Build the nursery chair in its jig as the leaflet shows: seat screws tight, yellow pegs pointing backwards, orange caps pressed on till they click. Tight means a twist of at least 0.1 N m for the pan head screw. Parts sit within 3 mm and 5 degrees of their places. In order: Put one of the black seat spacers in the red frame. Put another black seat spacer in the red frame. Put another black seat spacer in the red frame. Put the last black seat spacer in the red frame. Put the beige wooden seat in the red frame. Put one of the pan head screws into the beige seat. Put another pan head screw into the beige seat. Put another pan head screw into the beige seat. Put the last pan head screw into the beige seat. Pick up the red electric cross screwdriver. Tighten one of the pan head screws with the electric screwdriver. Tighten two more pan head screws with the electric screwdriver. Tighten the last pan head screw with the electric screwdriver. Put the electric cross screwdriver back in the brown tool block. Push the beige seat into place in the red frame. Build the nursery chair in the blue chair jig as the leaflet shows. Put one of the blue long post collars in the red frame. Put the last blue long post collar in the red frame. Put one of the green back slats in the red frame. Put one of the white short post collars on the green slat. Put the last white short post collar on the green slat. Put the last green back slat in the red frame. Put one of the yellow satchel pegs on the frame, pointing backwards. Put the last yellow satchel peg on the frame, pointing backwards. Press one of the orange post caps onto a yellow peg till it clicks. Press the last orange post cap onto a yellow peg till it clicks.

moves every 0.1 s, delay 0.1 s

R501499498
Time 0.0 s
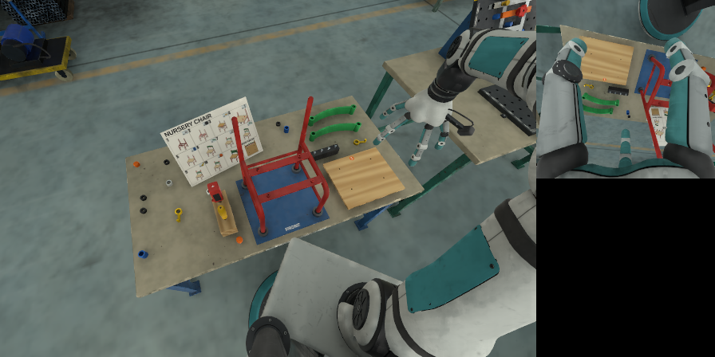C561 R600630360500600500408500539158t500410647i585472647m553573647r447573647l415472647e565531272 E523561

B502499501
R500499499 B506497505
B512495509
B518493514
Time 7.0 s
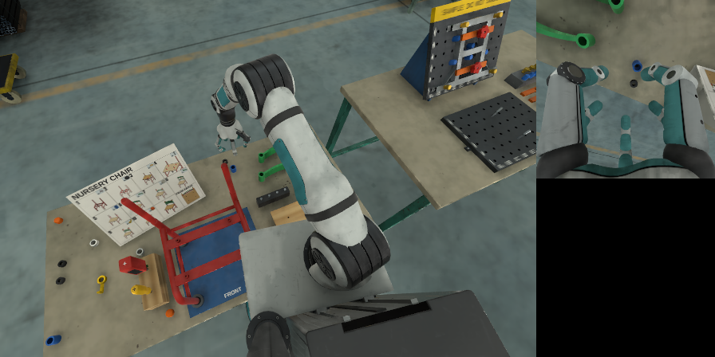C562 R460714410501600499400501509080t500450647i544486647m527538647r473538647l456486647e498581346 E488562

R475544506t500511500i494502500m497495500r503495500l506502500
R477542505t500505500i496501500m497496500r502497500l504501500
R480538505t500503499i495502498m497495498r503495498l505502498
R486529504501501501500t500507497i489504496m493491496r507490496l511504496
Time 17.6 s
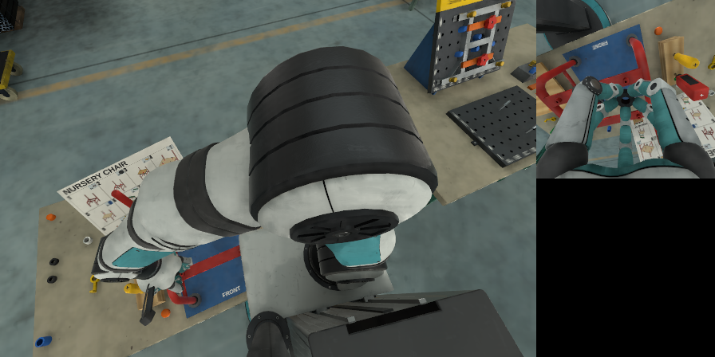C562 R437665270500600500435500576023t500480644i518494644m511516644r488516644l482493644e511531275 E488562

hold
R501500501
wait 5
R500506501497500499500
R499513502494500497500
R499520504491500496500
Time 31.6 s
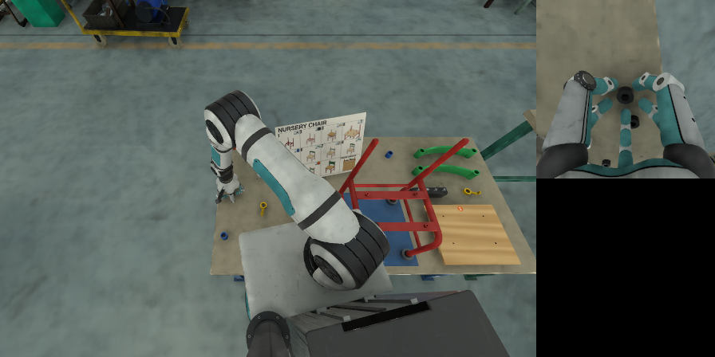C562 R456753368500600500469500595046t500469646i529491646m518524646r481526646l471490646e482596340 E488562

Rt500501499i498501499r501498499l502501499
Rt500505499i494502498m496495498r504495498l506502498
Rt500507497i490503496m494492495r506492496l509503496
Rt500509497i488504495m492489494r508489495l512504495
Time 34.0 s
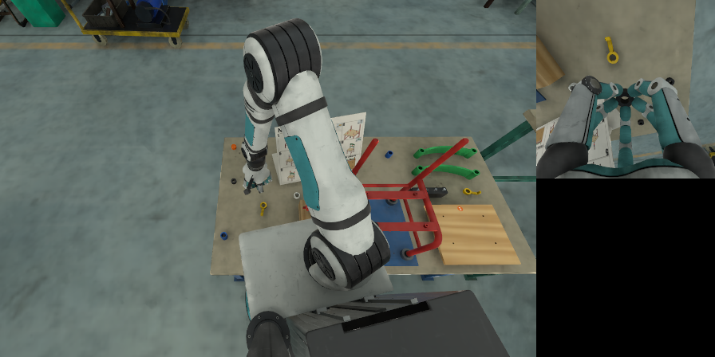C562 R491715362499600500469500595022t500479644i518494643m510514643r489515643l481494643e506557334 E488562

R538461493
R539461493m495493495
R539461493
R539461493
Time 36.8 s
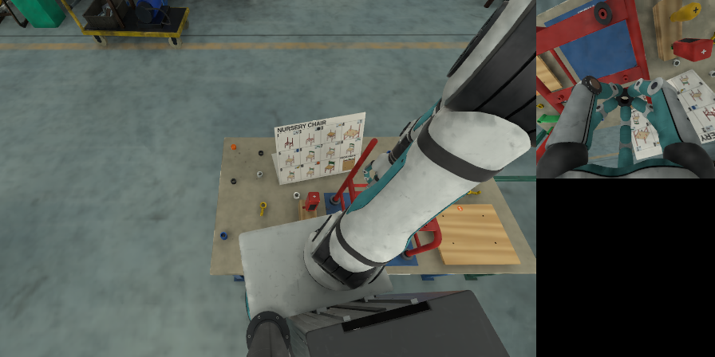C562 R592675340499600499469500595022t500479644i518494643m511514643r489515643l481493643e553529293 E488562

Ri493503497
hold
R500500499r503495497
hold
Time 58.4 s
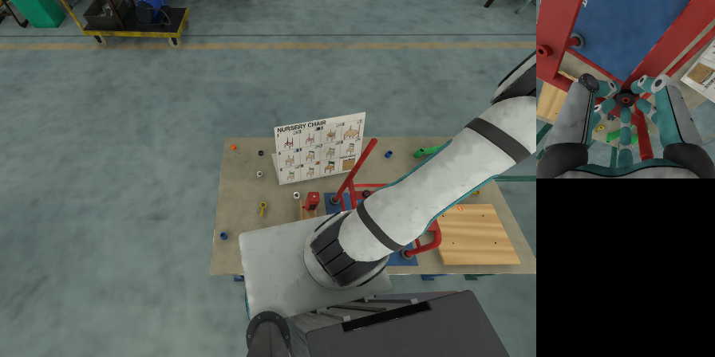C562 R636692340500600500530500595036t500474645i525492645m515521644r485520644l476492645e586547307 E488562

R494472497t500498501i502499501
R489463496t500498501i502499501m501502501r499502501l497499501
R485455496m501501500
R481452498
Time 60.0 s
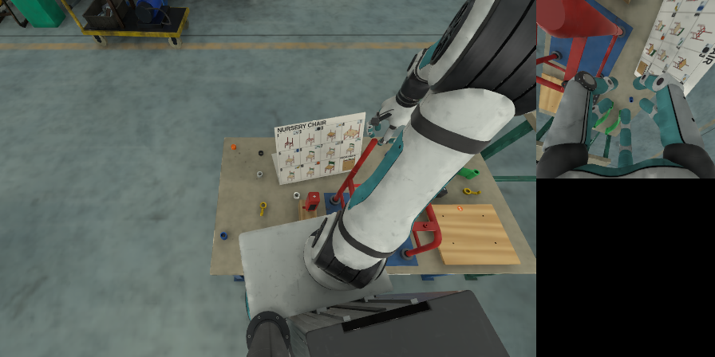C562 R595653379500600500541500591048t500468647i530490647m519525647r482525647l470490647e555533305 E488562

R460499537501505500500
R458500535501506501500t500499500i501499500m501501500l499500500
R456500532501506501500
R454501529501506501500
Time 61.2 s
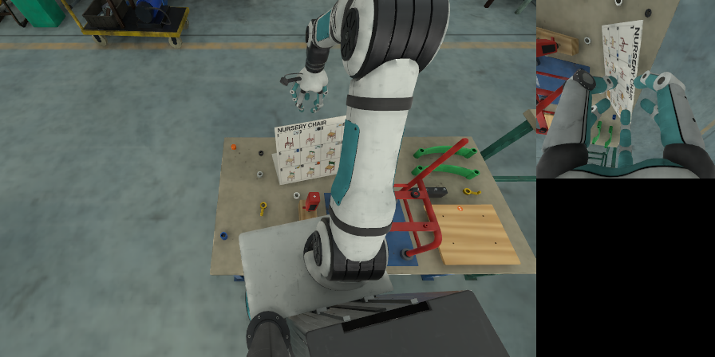C562 R534656417500600500564500577052t500466647i532489647m520527647r480527647l468489647e538543328 E488562

R449512515501507501500
R450515513501506501500r499500500
R454520510501505501500
R460526508501505501500
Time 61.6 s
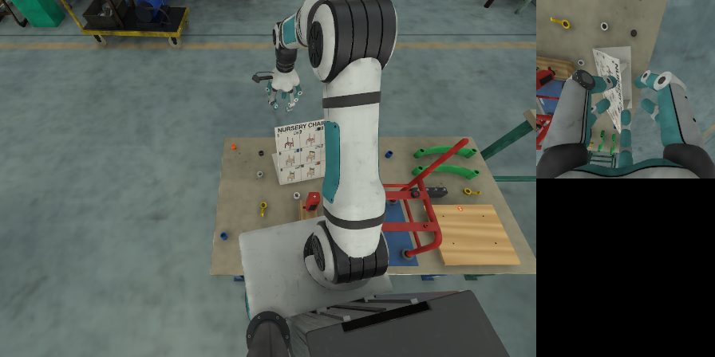C562 R512662423501600500571500570053t500465647i532489647m520528647r480528647l467489647e529550335 E488562

R468536506500506501500
R476545504500506500500t500499500i501500500m501501500r500501500l499500500
R484551503501505500500
R489553502501505501500
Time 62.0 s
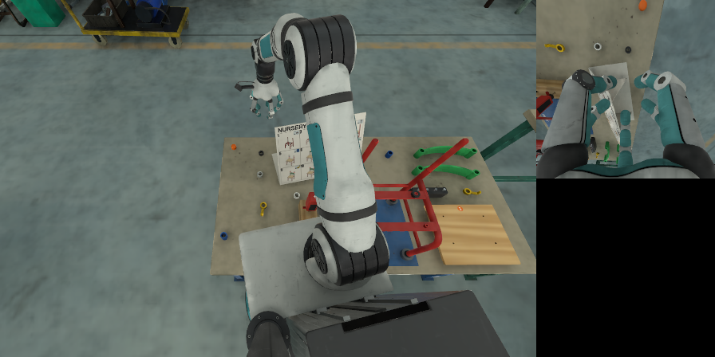C562 R497678426501600499577500564054t500465647i533489647m520528647r479528647l467489647e521561343 E488562

R492553501501505501500
R494554500501505501500i501499500
R496554500501505500500
R497554500500505500500
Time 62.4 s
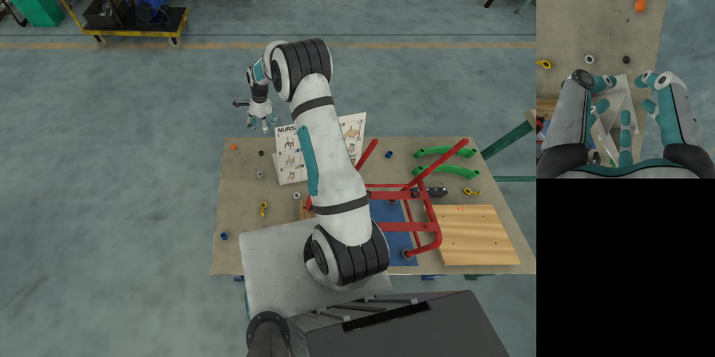C562 R492701427500600500582500558055t500465647i533489647m521529647r479529647l466489647e516575351 E488562

R498554500500504501500
R499554500501504501500
R500551499501503500500
R500546499501502500500
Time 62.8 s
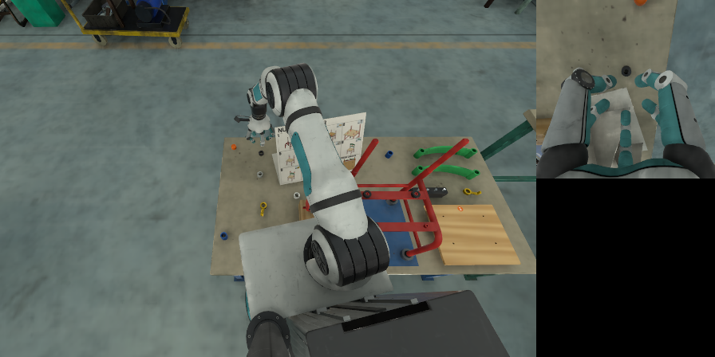C562 R491726428500600499585500552055t500464647i534489647m521529647r479529647l466489647e514593357 E488562

R501536499
R501525499
R502512499
R501503499
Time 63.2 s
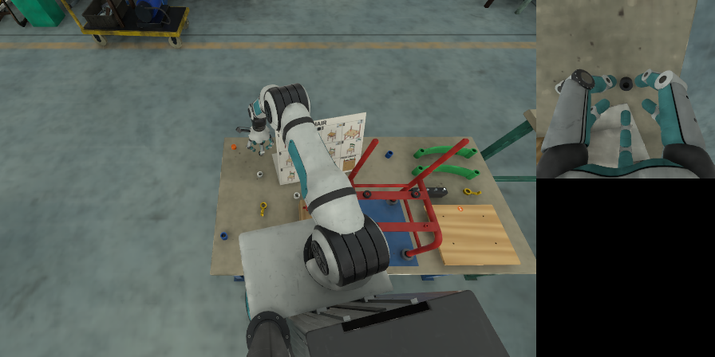C562 R491742427500600500586500550055t500464647i534489647m521529647r479529647l466489647e513607359 E488562

R501499500
hold
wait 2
R502498499
R503498500
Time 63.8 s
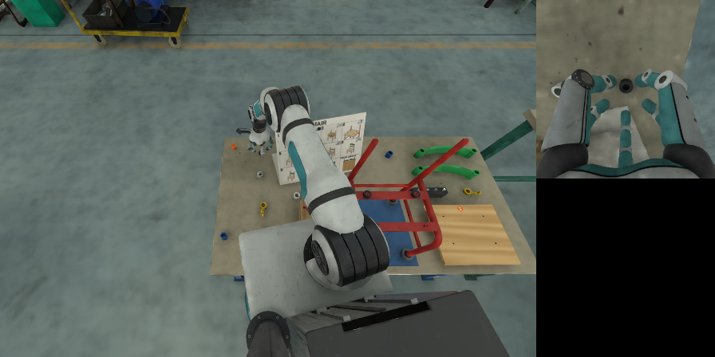C562 R491744428500600500586500550055t500464647i534489647m521529647r479529647l466489647e513608360 E488562

R503498500
hold
hold
R500506499t500501500i498501500m499499500r501499500l502500500
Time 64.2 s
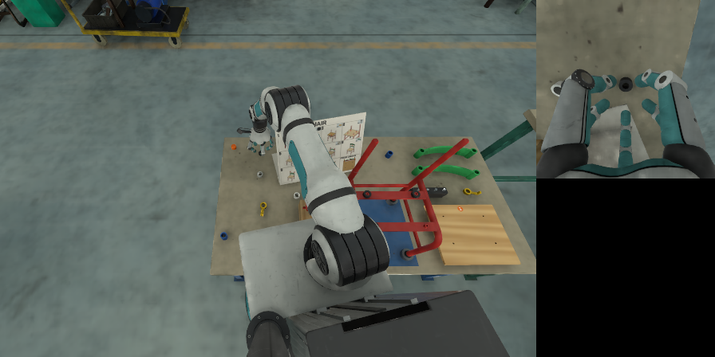C562 R491743428500600500586500550055t500464647i534489647m521529647r479529647l466489647e513607360 E488562

R500514499t500505500i495502500m497496500r503496500l505501500
R501520499i494502500l505502500
R501521499500500501500t500505500i494502500m497496500r503495500l505502500
R501517499t500505500i494502500m497496500r503495500l506502500
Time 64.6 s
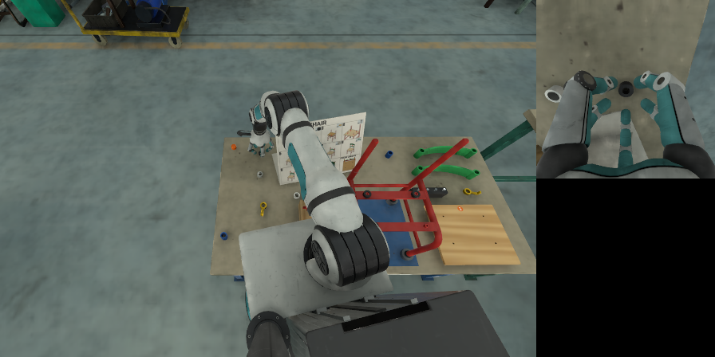C562 R491749428500600500586500550048t500468647i531490647m519526647r481526647l470490647e513613360 E488562

R501510499t500505500m497496500
R501504499t500504499i494502498m497495498r503496498l506502498
Rt500501500i499501500m499499500r501499500l501500500
Ri500500499m499499500
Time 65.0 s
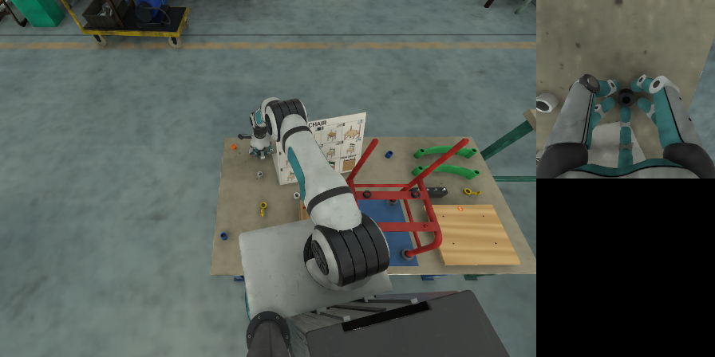C562 R491754428500600500586500550037t500474647i525492647m516522646r484521647l475492647e513618360 E488562

Rt500501500i499500500l501500500
Rt500505500i495502500m498497500r503497500l505501500
Ri496501500m497496500r503496500l505502500
Rt500505500i495502500m497496500r503496500l505502500
Rt500505500i495502500m497496500r503495500l505502500
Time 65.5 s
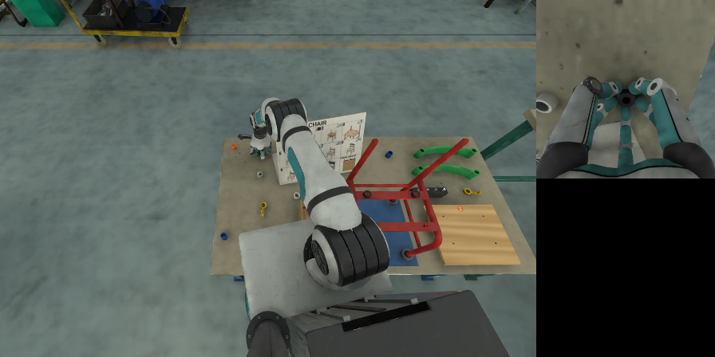C562 R491754428500600500586500550029t500478647i520493647m514519647r487519647l480493647e513618360 E488562

Rt500505500i495502500m497496500r503495500l505502500
Rt500501499i498500499m499499499r501499499l502501499
Rt500504498i493502496m496494497r505494496l507502496
Rt500508495i487504492m492489493r508489492l513504492
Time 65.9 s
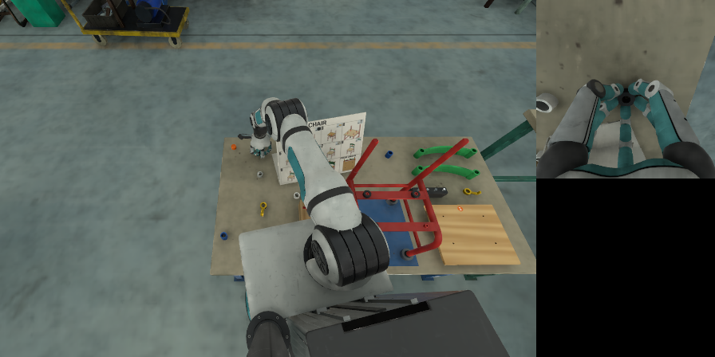C562 R491754428500600500586500550026t500481647i519494648m513518647r487517648l481494648e513618360 E488562

Rt500511494i484505491m490487491r510486491l516505491
hold
Rt500509495m492488492r510488492
Rl515506491
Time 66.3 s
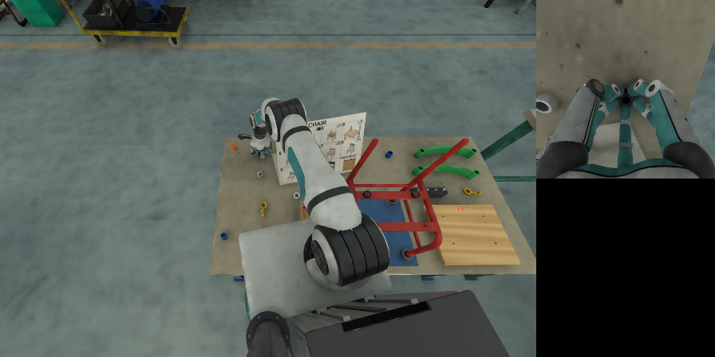C562 R491754427500600500586500550022t500482646i518495646m511516646r488515646l482493646e513618360 E488562

hold
Ri485504492l515507491
R501498500
R501492500
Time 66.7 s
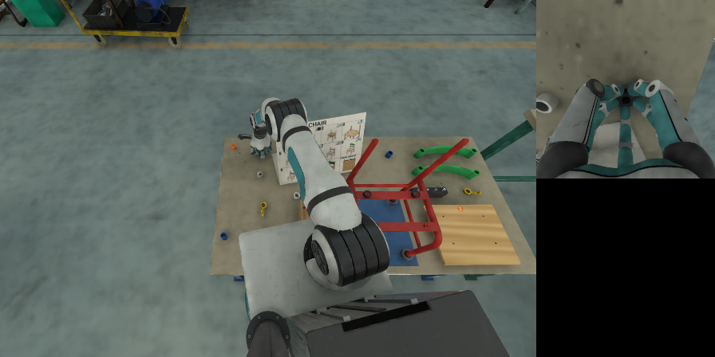C562 R491754428500600500586500550023t500482646i518495646m511516646r488516646l482494646e513618360 E488562

R503483502
R507472506
R510462511
R513455513
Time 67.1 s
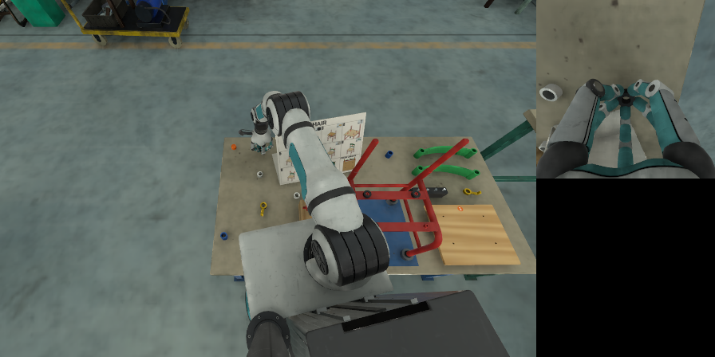C562 R493746430500600500586500550023t500482646i518494646m511516646r488516646l482494646e514612360 E488562

R515451515
R515450516
R515450516i485503492m493487493
R518450515
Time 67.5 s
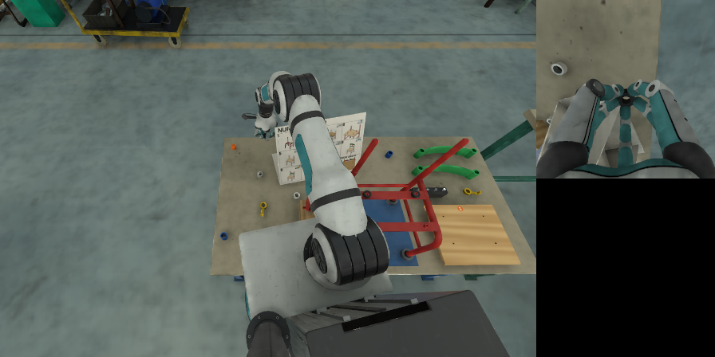C562 R499725436499600500586500550023t500482646i518494646m511516646r488516646l482494646e518599360 E488562

R521450512
R525452505
R530454499500501500500
R535458493500503500500
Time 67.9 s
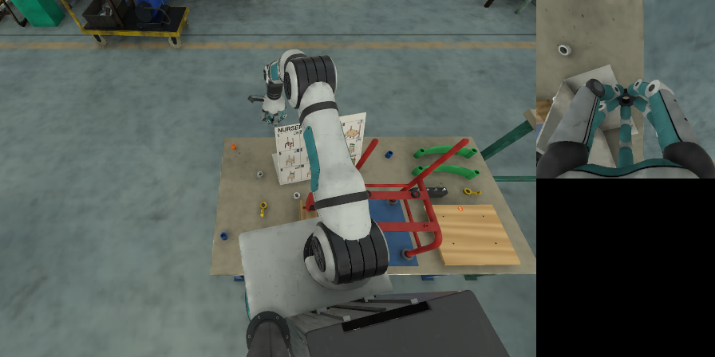C562 R508704441499600500586500550023t500482646i518494646m512516646r488516646l482494646e524586358 E488562

R539462488499504500500
R541468482499505499500
R542472478500505499500
R542476475500506500500
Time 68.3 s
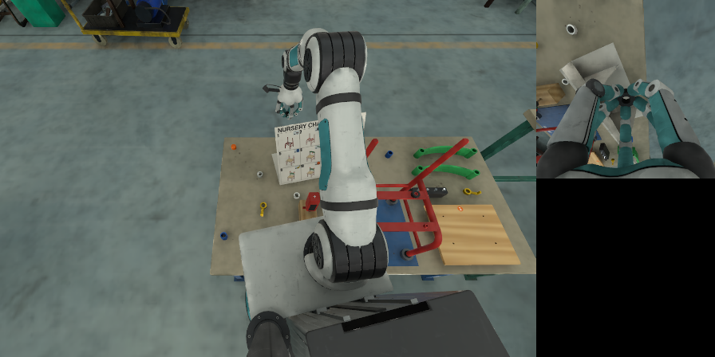C562 R525689435500600500589500545023t500482646i518494646m512516646r488516646l482494646e532570352 E488562

R543479473499506500500
R543483470499507500500
R543485469499507500500
R543486468500507500500
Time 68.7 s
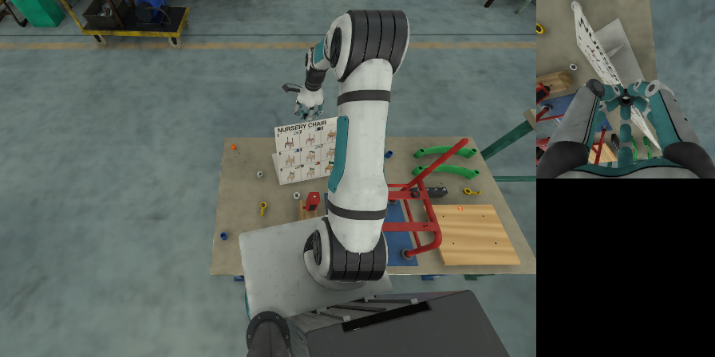C562 R543681423499600500593501536023t500482646i518494646m512516646r488516646l482494646e541557343 E488562

R543487467500507499500
R543488467499507499500i485505492m492488492l514505492
R542488467499507500500
R542489467500507500500
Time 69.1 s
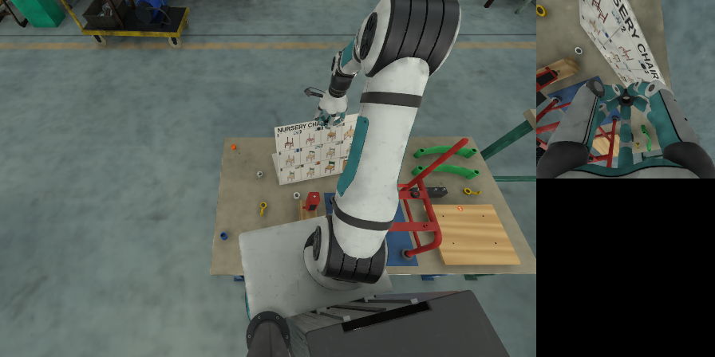C562 R561675409499600500597501526023t500482646i518494646m512516646r488516646l482494646e548548333 E488562

R542489466500507499500
R542491465499507499500
R541492464499507500500
R539495462499507500500
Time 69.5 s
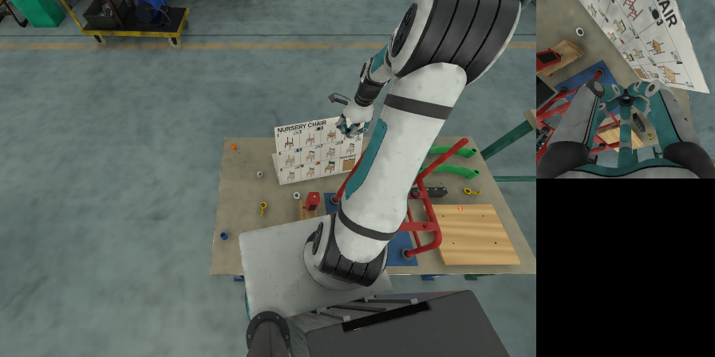C562 R580671395500600500599500515023t500482646i518494646m512516646r488516646l483494646e555542323 E488562

R538498461500506500500
R535501459500506499500
R533502456499506499500
R531502454499505500500
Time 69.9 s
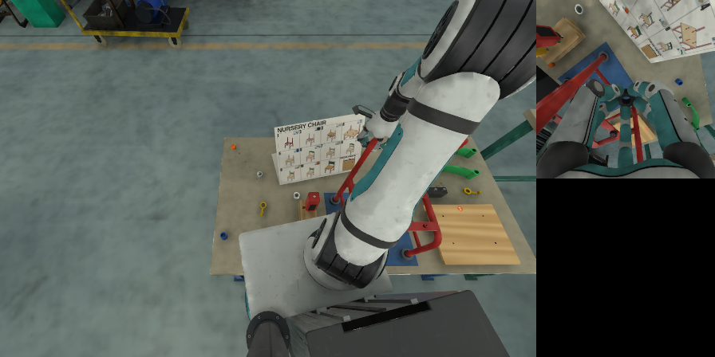C562 R595671378499600500600501506023t500482646i518494646m512516646r488516646l483494646e560538315 E488562

R530502454500504500500
R529502454
R528503453499501499500
R528503453
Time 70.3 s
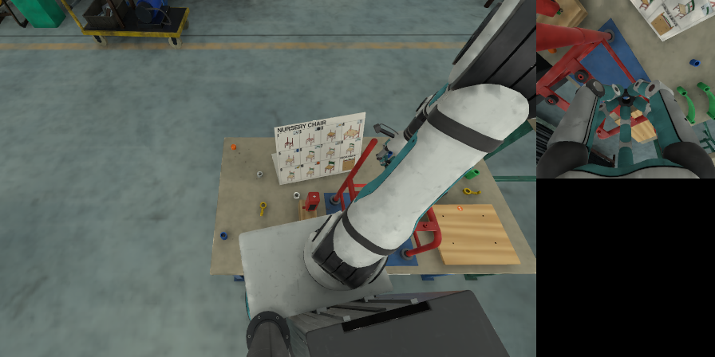C562 R609672358499600501600501501023t500482646i518494646m512516646r488516646l483494646e564535306 E488562

R528502453
R528502453i485505491r511489492
R527503453
R527503453
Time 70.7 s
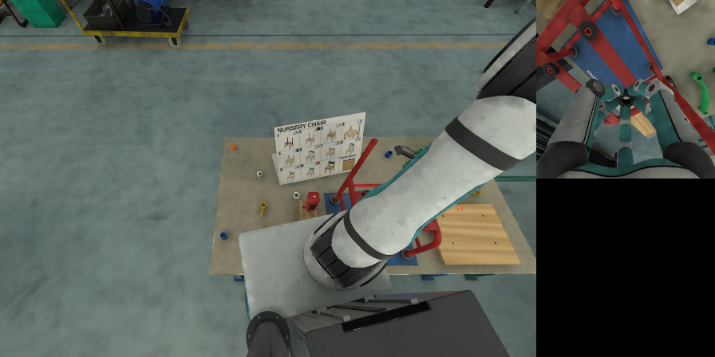C562 R621674338499600500600501501023t500482646i518494646m512516646r488516646l483494646e568534299 E488562

R527503454
R526503456
R524504459
R519504469
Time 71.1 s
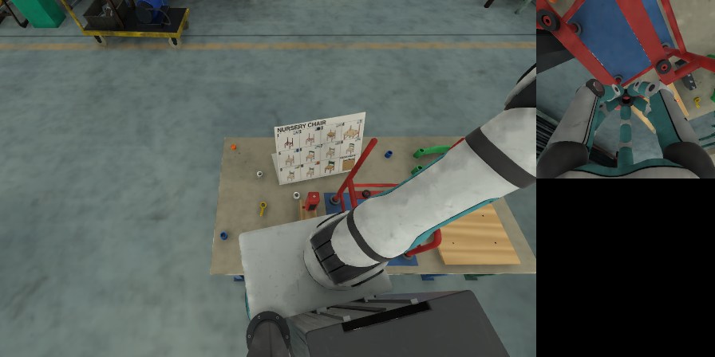C562 R632675318499600500600501501023t500482646i518494646m512516646r488516646l483494646e573534292 E488562

R512503479
R506501490
hold
hold
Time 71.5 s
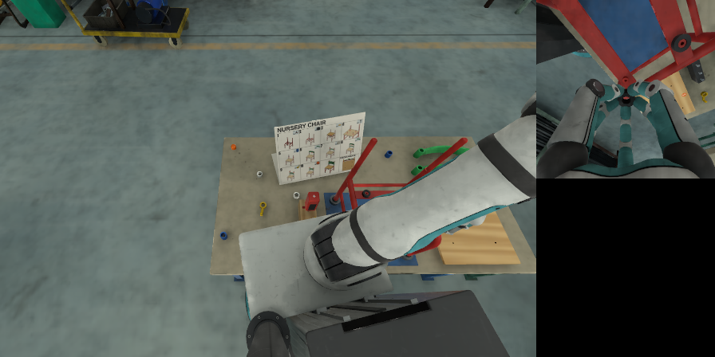C562 R637677310500600500600500501023t500482646i518494646m512516646r488516646l483494646e576535289 E488562

hold
hold
hold
R498500500
R498500501
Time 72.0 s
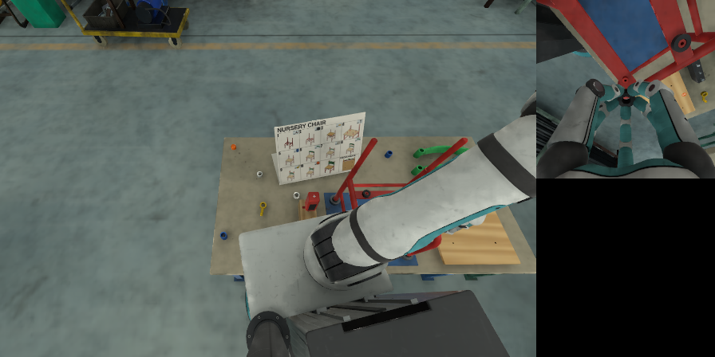C562 R637677311500600500600500501023t500482646i518494646m512516646r488516646l483494646e576535289 E488562

R498500501
hold
hold
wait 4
R499505501497500500500
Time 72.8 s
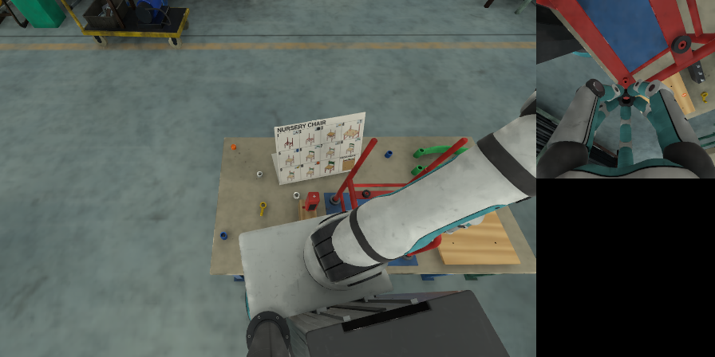C562 R636677311500600500600500501023t500482646i518494646m512516646r488516646l483494646e576535289 E488562

R499512502494500500500
R499519503491500500500
R499523504489500499500
R499520503490500499500t500508496i486506492m491488492r510488492l514506492
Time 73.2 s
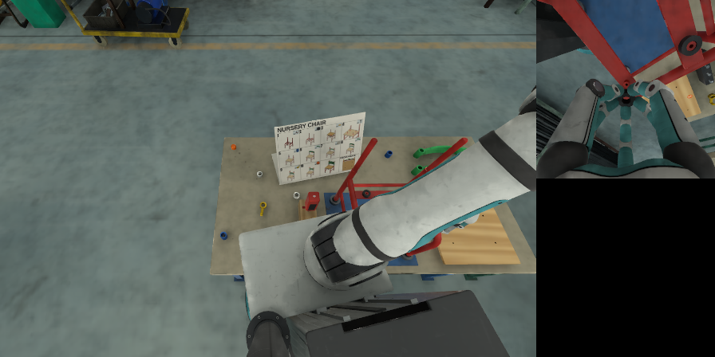C562 R636682311499600492600501501023t500482646i518494646m512516646r489516646l483494646e580538293 E488562

R499515501493500500500
R499510500
R499507499
R499503498
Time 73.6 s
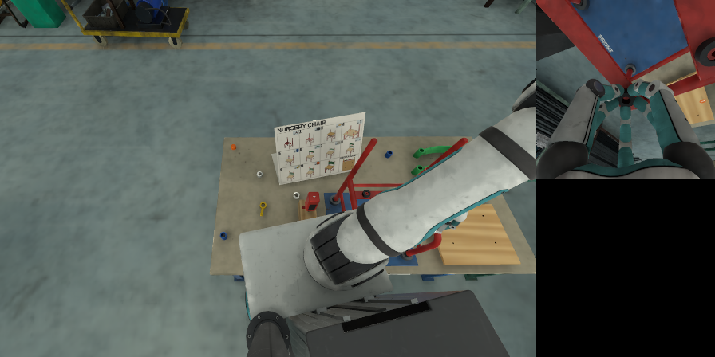C562 R636689311500598481600500500023t500482646i518494646m512516646r488516646l483494646e586543299 E488562

R499501497
R499502496504500500500
R499502497508500500500
R499502497510500500500
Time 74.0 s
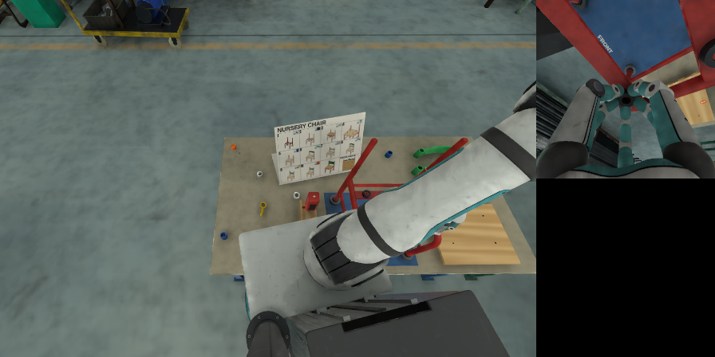C562 R636691311500599483600500500023t500482646i518494646m512516646r488516646l483494646e586543298 E488562

R499503498511500500500
R499502499509500499500
R500501499506500499500
hold
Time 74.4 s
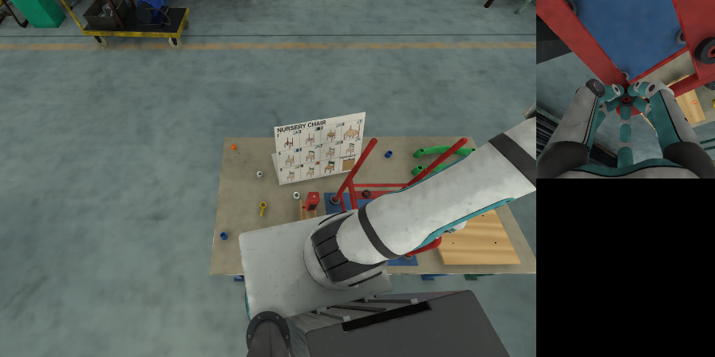C562 R636692311500600498600500500023t500482646i518494646m512516646r488516646l483494646e587542294 E488562

hold
hold
Rt500504498i492503496m496494496r506494496l507503496
Rt500499500i499500500m500499500r500499500l501500500
Ri501500500m500501500r500501500l499500500
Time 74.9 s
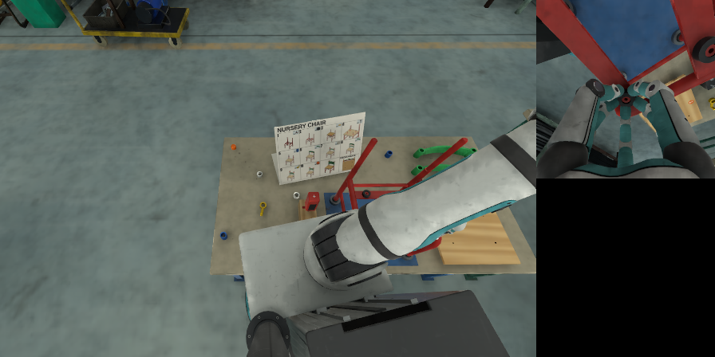C562 R636692311500600500600500500023t500482646i518494646m512516646r488516646l483494646e587542293 E488562

Rr500501500
Rt500499500i501500500m500501500r500501500l499500500
Rm501501500r499501500
Rt500495500i505498500m503504500r497504500l495499500
Rt500492500i509497499m506507499r495508499l492498499
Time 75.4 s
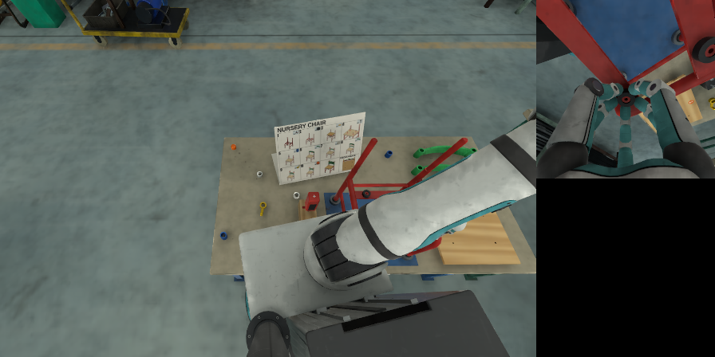C562 R636692311500600500600500500027t500480646i520494647m513518647r487517647l481493647e587542293 E488562

Ri508497500m505506500r495508500l493498500
Ri504498500m503503500r497505500
Rm500500501r499501501
hold
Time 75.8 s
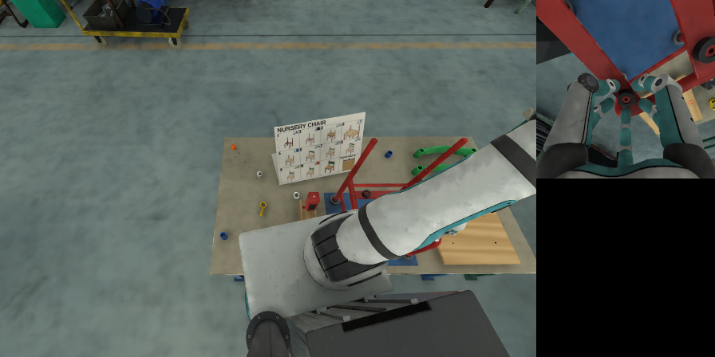C562 R636692311500600500600500500043t500472646i527491646m518524646r482525646l473492646e587542293 E488562

R499496500t500499500r501499500
R499491500r501499500
R500486502501500500500
R501482505503501500500
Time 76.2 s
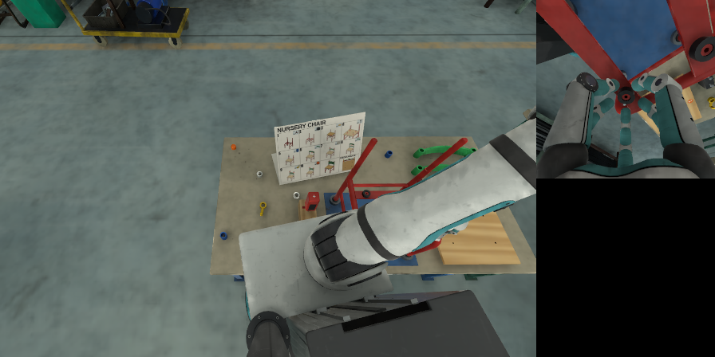C562 R636690311500600500600500500042t500471646i527491646m517523647r483524647l473491647e585541293 E488562

R500481513504501500500t500499501i501500500m501501500r499501500l498499500
R498481524506499500500
R495484532507498502500t500499500i502500500
R493488536508498503500i501500500
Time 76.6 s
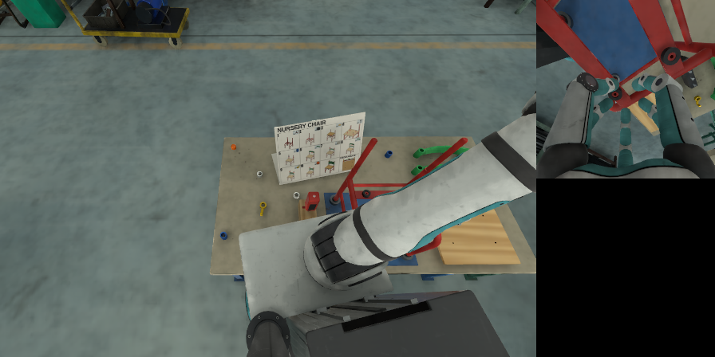C562 R636682319500600507600500501044t500470647i528491646m518524647r482524647l472491647e580538292 E488562

R493492532507498503500
R494495524505498503500
R496497514503499502500
R498499506502499501500
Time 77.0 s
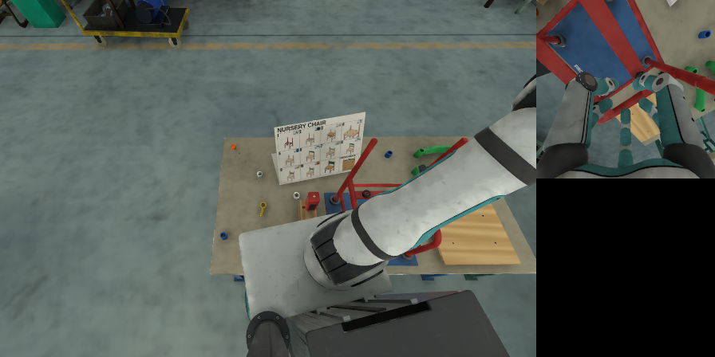C562 R633679331495599515600504504045t500470646i529491646m518524647r482524647l471491647e578537294 E488562

hold
hold
hold
hold
hold
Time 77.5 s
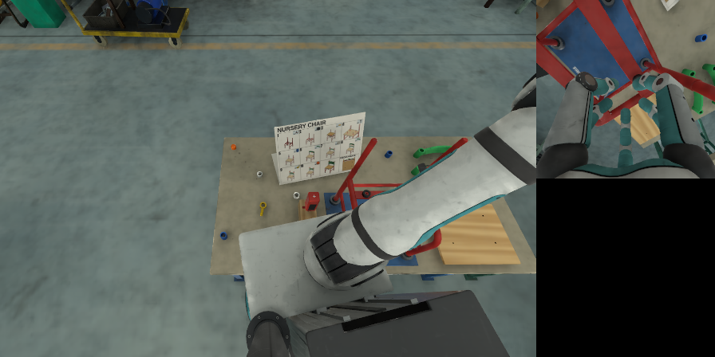C562 R633679332495598516600505504045t500470646i529491646m518524647r482524647l471491647e579538295 E488562

B496499499
B489496498
B481493496
B474491494
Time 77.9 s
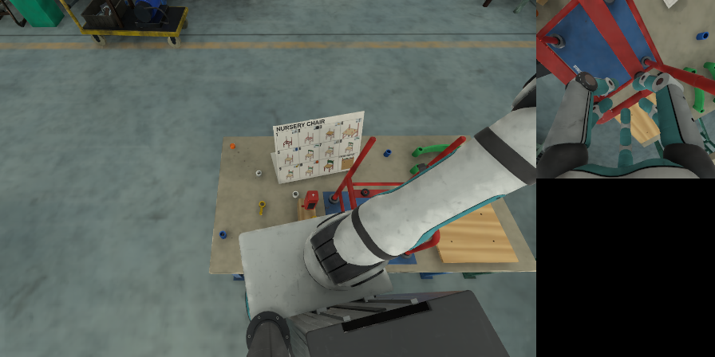C562 R633679331495599516600505504045t500470646i529491646m518524647r482524647l471491647e579538295 E488562

B466489492
B459487491
B454485490
B449483488
